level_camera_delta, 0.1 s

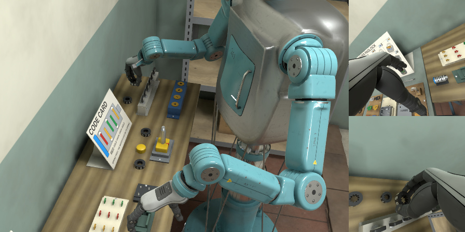R -122 909 1349, 0 100 0, -61 0 79, 33, tips 15 22 124, 21 70 125, 4 70 125. L -6 803 584, 0 100 0, 97 0 24, 96, tips 15 12 123, 21 -106 124, 4 -106 125. Base. Camera 1833, 3 63 78, 100 -5 0

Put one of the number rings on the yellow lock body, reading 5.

R520487453500466500485t501516496i500490498m500494498 L500500500 B500500500
